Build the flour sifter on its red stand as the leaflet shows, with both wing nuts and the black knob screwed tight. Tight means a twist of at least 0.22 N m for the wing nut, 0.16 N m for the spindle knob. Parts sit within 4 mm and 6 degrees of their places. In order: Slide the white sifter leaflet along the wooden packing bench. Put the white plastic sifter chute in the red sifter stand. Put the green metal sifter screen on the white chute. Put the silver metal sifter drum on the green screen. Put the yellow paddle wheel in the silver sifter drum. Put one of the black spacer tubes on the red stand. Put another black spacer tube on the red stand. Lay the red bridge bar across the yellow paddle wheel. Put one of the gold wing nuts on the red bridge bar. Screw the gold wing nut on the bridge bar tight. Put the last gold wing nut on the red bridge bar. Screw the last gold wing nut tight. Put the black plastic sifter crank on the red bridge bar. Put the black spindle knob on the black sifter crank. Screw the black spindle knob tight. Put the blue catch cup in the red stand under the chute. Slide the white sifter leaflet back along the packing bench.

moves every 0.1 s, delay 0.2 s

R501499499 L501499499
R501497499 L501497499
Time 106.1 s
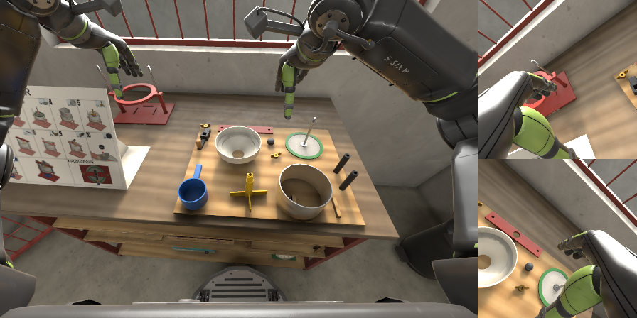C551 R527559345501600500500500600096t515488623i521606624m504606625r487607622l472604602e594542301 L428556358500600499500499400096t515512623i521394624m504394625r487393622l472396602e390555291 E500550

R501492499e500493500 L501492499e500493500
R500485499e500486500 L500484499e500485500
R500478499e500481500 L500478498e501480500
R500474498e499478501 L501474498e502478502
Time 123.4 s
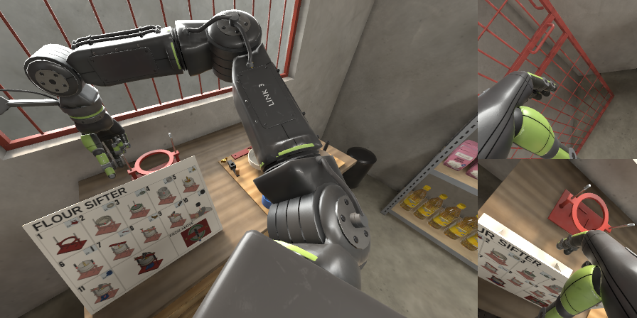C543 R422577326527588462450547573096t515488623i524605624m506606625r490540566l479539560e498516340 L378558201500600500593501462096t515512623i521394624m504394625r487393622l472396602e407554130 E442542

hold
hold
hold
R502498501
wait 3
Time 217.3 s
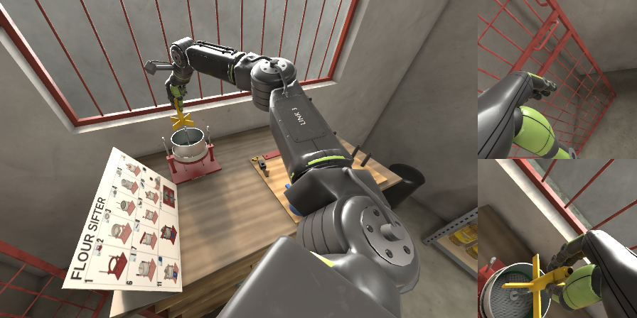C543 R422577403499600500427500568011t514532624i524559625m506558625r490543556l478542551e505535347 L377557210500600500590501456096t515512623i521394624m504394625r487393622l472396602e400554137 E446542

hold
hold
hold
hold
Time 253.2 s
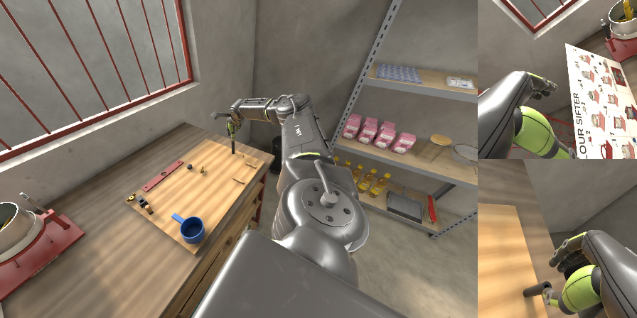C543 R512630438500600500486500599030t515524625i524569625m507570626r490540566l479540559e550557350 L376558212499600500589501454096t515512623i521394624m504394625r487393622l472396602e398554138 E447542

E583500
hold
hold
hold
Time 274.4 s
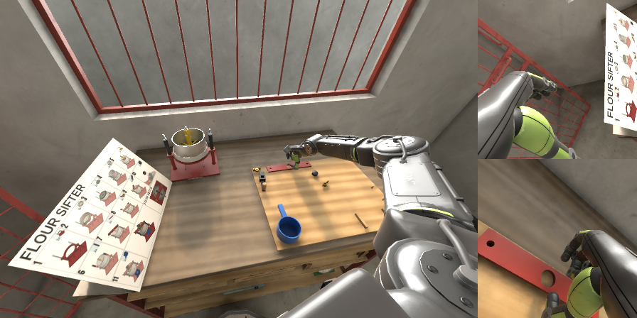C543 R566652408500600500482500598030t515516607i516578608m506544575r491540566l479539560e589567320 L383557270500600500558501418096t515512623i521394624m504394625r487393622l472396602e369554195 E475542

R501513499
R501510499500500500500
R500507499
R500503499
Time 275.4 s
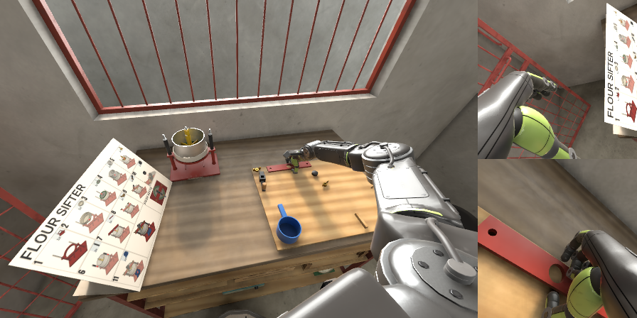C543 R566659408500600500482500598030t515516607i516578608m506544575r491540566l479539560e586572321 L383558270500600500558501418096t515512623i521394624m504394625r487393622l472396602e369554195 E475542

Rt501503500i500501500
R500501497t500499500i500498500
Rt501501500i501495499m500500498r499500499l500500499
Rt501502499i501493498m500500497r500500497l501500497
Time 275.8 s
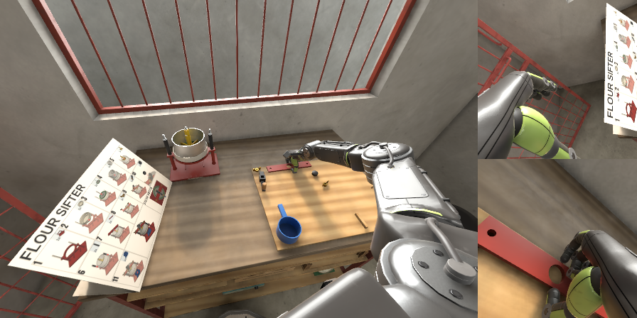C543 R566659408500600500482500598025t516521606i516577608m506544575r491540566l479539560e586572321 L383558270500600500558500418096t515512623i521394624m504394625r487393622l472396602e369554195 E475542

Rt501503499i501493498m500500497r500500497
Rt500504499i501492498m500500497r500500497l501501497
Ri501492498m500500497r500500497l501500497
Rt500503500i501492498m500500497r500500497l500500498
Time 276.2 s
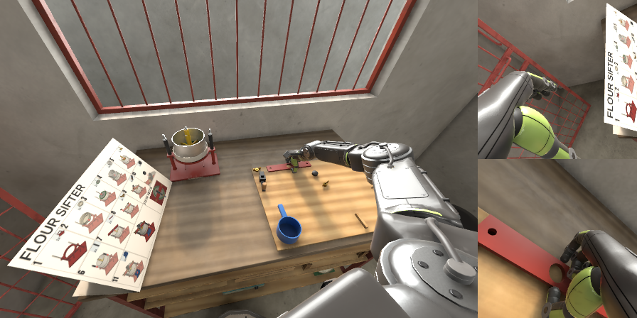C543 R566659408500600500482500598022t517523605i516576607m506544571r490540563l479539557e586572321 L383557270500600500558500418096t515512623i521394624m504394625r487393622l472396602e369554194 E475542

Rm500500497r500500497l500500498
R500499496m500500497r500500497l500500498
R500498496m500500497l500501498
Rm500500497r500501498l500501498
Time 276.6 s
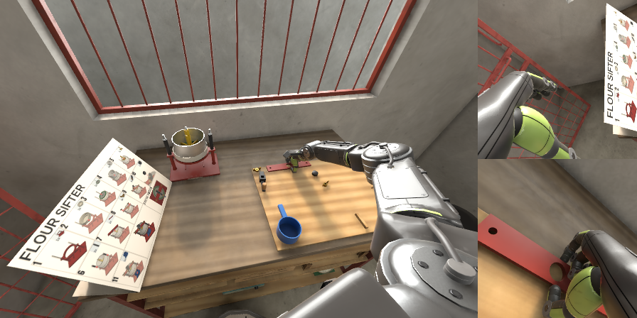C543 R566659408500600500482500598020t516524606i516575608m506544568r491540560l479539554e586572321 L383557270500600500558501418096t515512623i521394624m504394625r487393622l472396602e369554194 E475542

R500498497m500500497
Rm500501498l500501499
R500497497r499501499
Rm500501499l500501499
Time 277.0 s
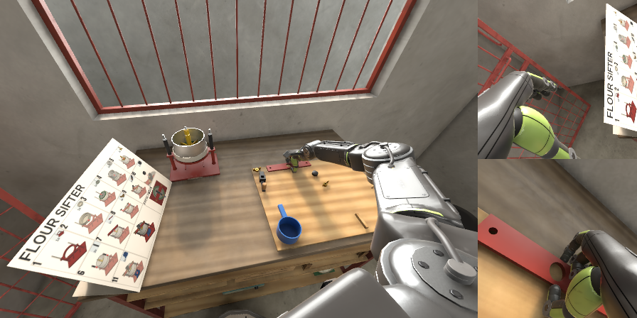C543 R566659408500600500482500598020t516525606i516576608m506544563r491541557l479541552e586572321 L383557270500600500558501418096t515512623i521394624m504394625r487393622l472396602e369554194 E475542

Ri501491497r499501499
Rr500502499
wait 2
R500496497
hold
R501495496t500503499i501491497
R500494499t501506499i501493499
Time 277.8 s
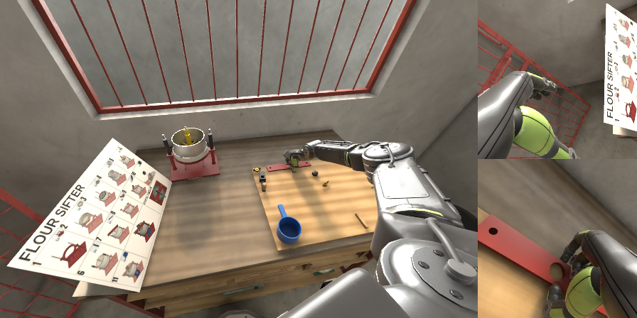C543 R566658407500600499482501598020t516524606i517573607m506545563r490543556l478542551e587571320 L383557270500600500558501418096t515512623i521394624m504394625r487393622l472396602e369554194 E475542

R500494500t501507498
R499494500t501508498
R500493499i501493498
R500493499
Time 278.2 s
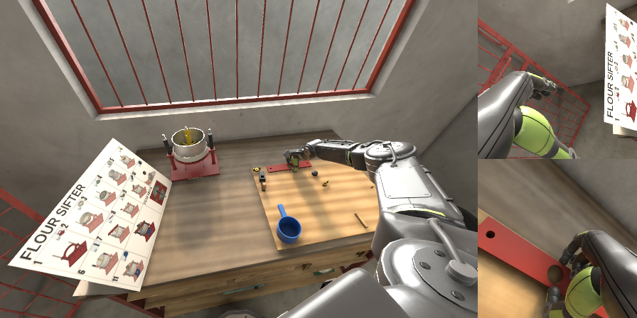C543 R566657408500600499482501598021t517523607i517571608m506545563r490543556l478542551e587570321 L383557270500600500558501418096t515512623i521394624m504394625r487393622l472396602e369554194 E475542

hold
hold
hold
R500498496
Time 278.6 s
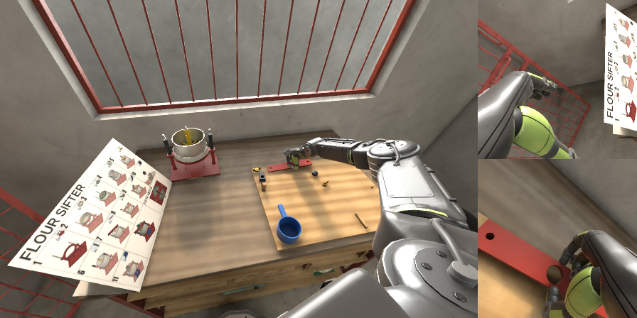C543 R566655408500600500482500598020t517523607i517571608m506545563r490543556l478542551e588569320 L383557270500600500558501418096t515512623i521394624m504394625r487393622l472396602e369554194 E475542

R501499494
R502500493
R501502492e502495499
R501503493
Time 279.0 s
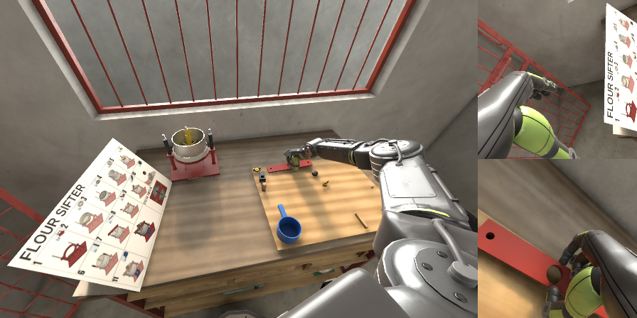C543 R566656406500600500482500598020t517523607i517571608m506545563r490543556l478542551e589569320 L383557270500600500558501418096t515512623i521394624m504394625r487393622l472396602e369554194 E475542

R500504496t500506497i501495498
Rt500502499i500498499
Rt500499500i500501500
Rt500496501i500503500
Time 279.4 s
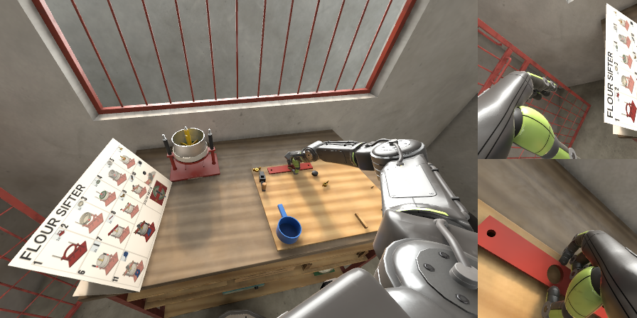C543 R567658405500600500482500598021t517523606i517571608m506545563r490543556l478542551e589568320 L383557270500600500558501418096t515512623i521394624m504394625r487393622l472396602e369554194 E475542

Rt498495501i499505500
Rt499493501i499507500m500499505r500498504l500499504
Rt499496500i499504500m500498507r500499504l500499503
Rt500498500m500498507r500498507l501498506
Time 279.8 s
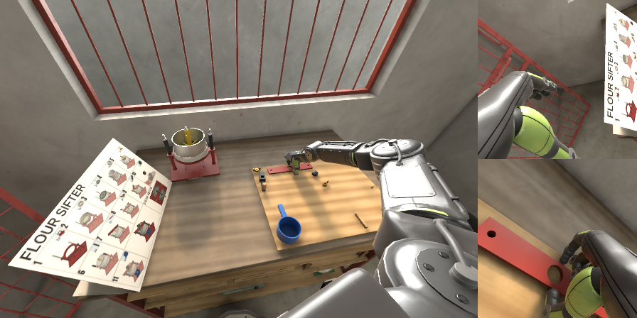C543 R567658404500600500482500598027t516519607i516575608m506545563r490543556l478542551e589568320 L383558270500600500558501418096t515512623i521394624m504394625r487393622l472396602e369554194 E475542

Rm500500506l500499503
Rm500500505r500500504l500500503
Rr500500502l500500502
Rr500500502
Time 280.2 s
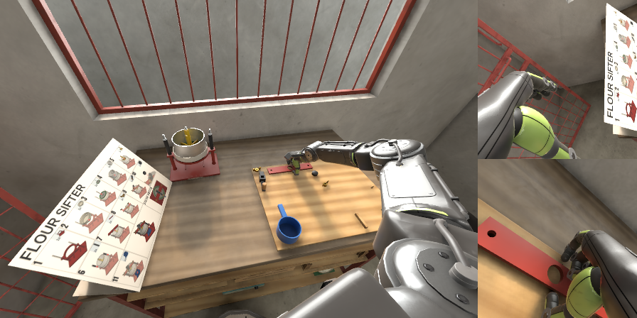C543 R567658404500600500482500598030t516515607i516578608m506543572r490540563l478540557e589568320 L383558270500600500558501418096t515512623i521394624m504394625r487393622l472396602e369554194 E475542

hold
R500499499r500500501l501500501
R499500499
R498501498
R499503498
R500503499
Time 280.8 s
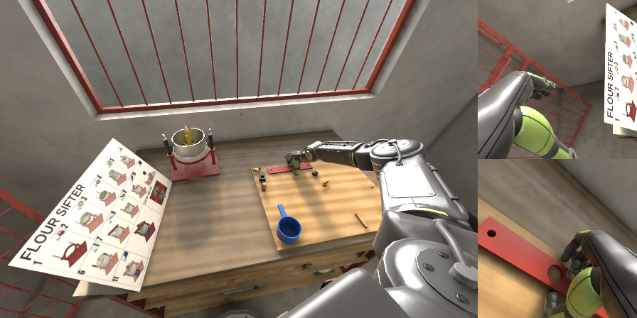C543 R566658405500600500482500598030t516515608i516578608m506543574r490541566l479539559e589569320 L383557270500600500558501418096t515512623i521394624m504394625r487393622l472396602e369554194 E475542

R500503499
hold
hold
Rt501503499i501495500
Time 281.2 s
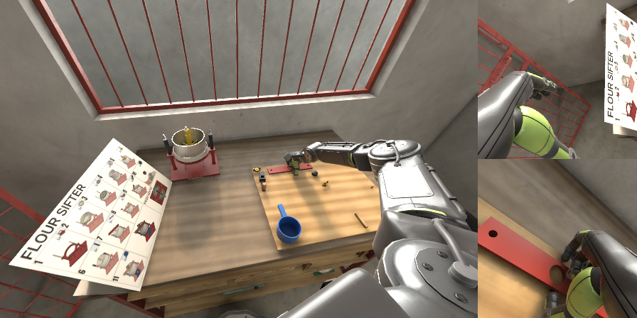C543 R566659405500600500482500598030t515515607i516578607m506543574r490541566l479540559e589569321 L383558270500600501558501418096t515512623i521394624m504394625r487393622l472396602e369554195 E475542

R500503498t501504499
hold
Rt501505500i501496501
Ri500496501
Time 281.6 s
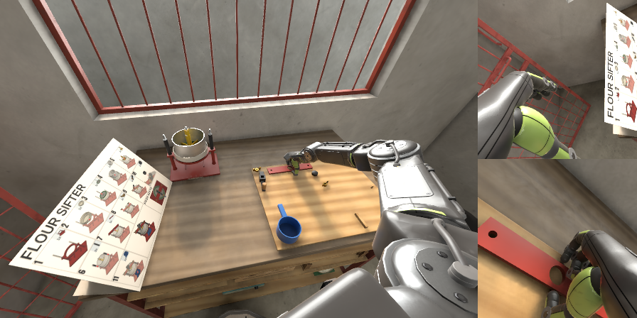C543 R566659405500600500482500598026t516518606i516575607m506543574r490541566l479540559e589569320 L383558271500600500558500418096t515512623i521394624m504394625r487393622l472396602e369554195 E475542

Ri500496501
Rt500498500i500500501
Rt500500499i500498500m500500499
Rt500504499i501495499m500500497r500500497l500500498
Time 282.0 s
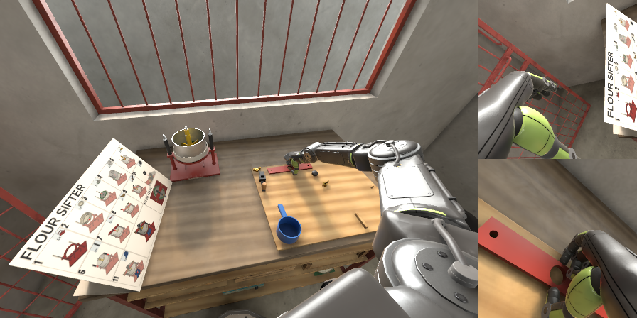C543 R566659405500600500482500598022t516520606i517572607m506543574r490541566l479540559e589569320 L383558270500600500558501418096t515512623i521394624m504394625r487393622l472396602e369554195 E475542

Rt500506499i501494499
Ri501494499m500500497r500500497l501500497
Rt501507499i501493499m500500497r500500497
Rm500500497l501500498
Rm500500497r500500497l500500498
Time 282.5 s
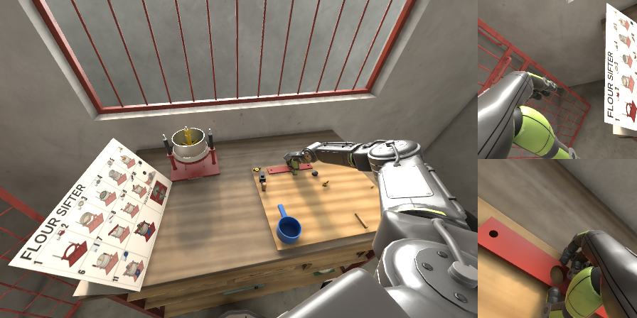C543 R566659405500600500482500598020t516522606i517571607m506543570r490540562l479540556e589569320 L383558270500600500558501418096t515512623i521394624m504394625r487393622l472396602e369554195 E475542

R501502498m500500497l500500498
Rm500500497r500500497l500500498
hold
R501500498m500501497r500501498l500501498
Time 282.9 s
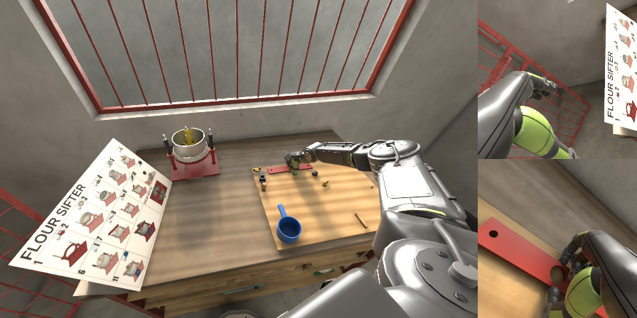C543 R566659405500600500482500598020t517522606i517571607m506543566r490540559l479540554e589569320 L383558270500600500558501418096t515512623i521394624m504394625r487393622l472396602e369554195 E475542

R501498498
R501494498 L501499499
R501491498i501492498m500501499r499501499l500501499
R500488499
R499488499
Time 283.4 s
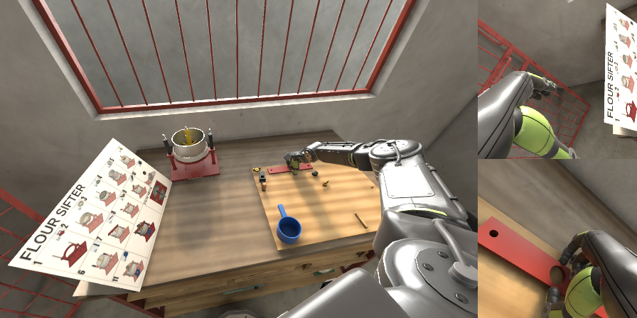C543 R566658404500600499482501598021t517522607i517570608m506544563r491541557l479541552e589569320 L383558270500600500558500418096t515512623i521394624m504394625r487393622l472396602e369554194 E475542

R499491499r500502499
R500496499
hold
hold
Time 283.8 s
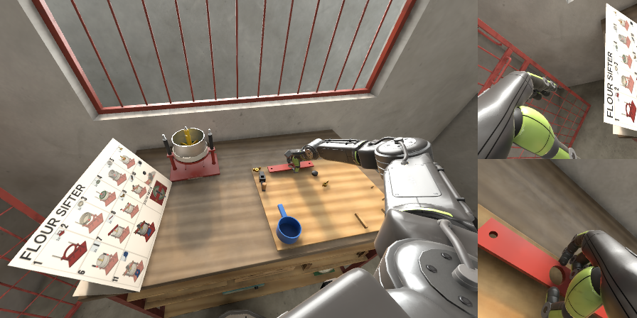C543 R566655404500600500482500598021t517522607i517570608m506545563r490543556l478541551e591567319 L383557270500600500558501418096t515512623i521394624m504394625r487393622l472396602e369554194 E475542

R500486499
R499473499
R497460500
R493455500500501500500
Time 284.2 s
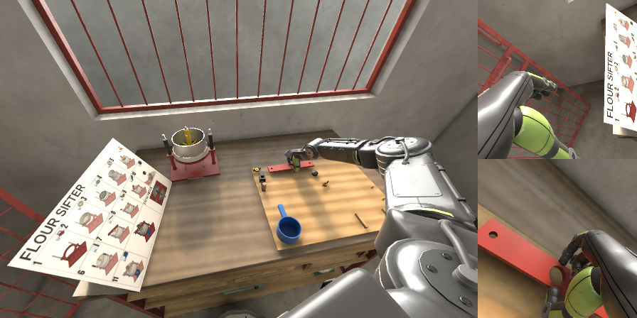C543 R566651404500600500482500598021t517522607i517570608m506545563r490543556l478541551e593564318 L383557270500600500558500418096t515512623i521394624m504394625r487393622l472396602e369554194 E475542

R483456502500502500500
R474462505500503500500e494485506
R468467506500503500500e488486509
R465469507500503501500e485489511
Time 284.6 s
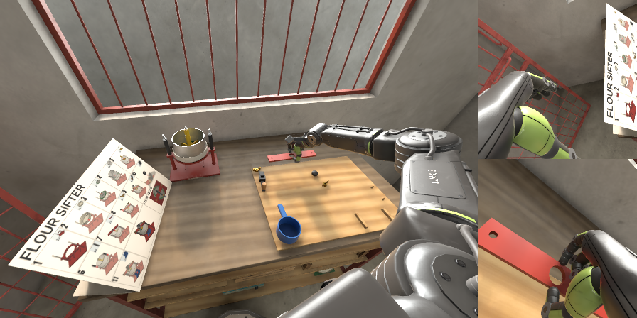C543 R561634405500600500484500599021t517522607i517570608m506545563r490543556l478541551e594558318 L383557270500600500558501418096t515512623i521394624m504394625r487393622l472396602e369554195 E475542

R465469507500504501500e482489512
R466470506500504500500
R466470506500503500500
R466470506500503501500
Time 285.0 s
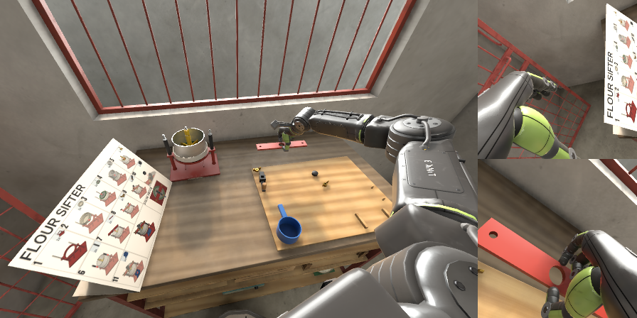C543 R548623408499600500489500599021t517522607i517570608m506545563r490543556l478541551e590554321 L383558270500600500558500418096t515512623i521394624m504394625r487393622l472396602e369554194 E475542

R467470507500504501500
R466470507501504501500
R466470506501504500500
R466469506500504500500
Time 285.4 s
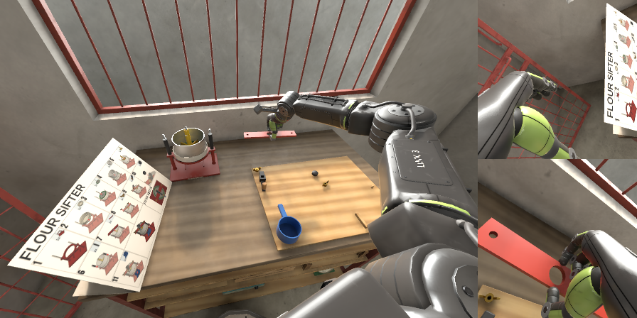C543 R534611412498600500494500600021t517522607i517570608m506545563r490543556l478541551e581549326 L383557270500600500558501418096t515512623i521394624m504394625r487393622l472396602e369554194 E475542

R466470507500504501500
R467471506500503501500e465486508
R474476505500502500500
R481481503501502500500
